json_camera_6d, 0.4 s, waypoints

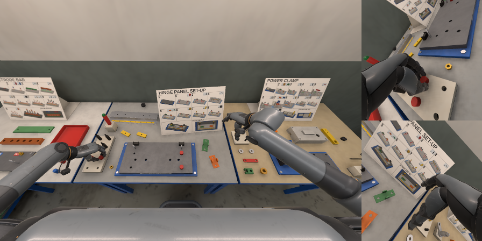R 264 42 632, 1 62 79, -26 -76 60, 96, tips 17 -13 122, 29 106 123, 6 107 125, -18 107 121. L -464 208 693, 0 61 79, -65 60 -47, 16, tips 17 -29 124, 25 -64 125, 6 -59 125, -13 -40 66. Base. Head 0 52. Camera 715, 0 -61 -79
{"right": {"position": [0.264, 0.042, 0.632], "rotation": [-0.966, 0.206, -0.154, -0.258, -0.759, 0.598], "gripper": 0.096, "thumb": [0.017, -0.013, 0.122], "index": [0.029, 0.106, 0.123], "middle": [0.006, 0.107, 0.125], "ring": [-0.018, 0.107, 0.121]}, "left": {"position": [-0.464, 0.208, 0.693], "rotation": [0.761, 0.512, -0.398, -0.649, 0.600, -0.467], "gripper": 0.016, "thumb": [0.017, -0.029, 0.124], "index": [0.025, -0.064, 0.125], "middle": [0.006, -0.059, 0.125], "ring": [-0.013, -0.040, 0.066]}, "base": [0.000, 0.000, 0.000], "head": [0.000, 0.909]}

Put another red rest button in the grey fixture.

{"right": {"position": [0.264, 0.042, 0.632], "rotation": [-0.966, 0.209, -0.155, -0.260, -0.759, 0.597], "gripper": 0.096, "thumb": [0.017, -0.013, 0.122], "index": [0.029, 0.106, 0.124], "middle": [0.006, 0.107, 0.125], "ring": [-0.018, 0.107, 0.121]}, "left": {"position": [-0.464, 0.200, 0.682], "rotation": [0.761, 0.512, -0.398, -0.649, 0.600, -0.468], "gripper": 0.000, "thumb": [0.017, -0.035, 0.122], "index": [0.025, -0.061, 0.124], "middle": [0.006, -0.057, 0.123], "ring": [-0.013, -0.040, 0.064]}, "base": [0.000, 0.000, 0.000], "head": [0.000, 0.908]}
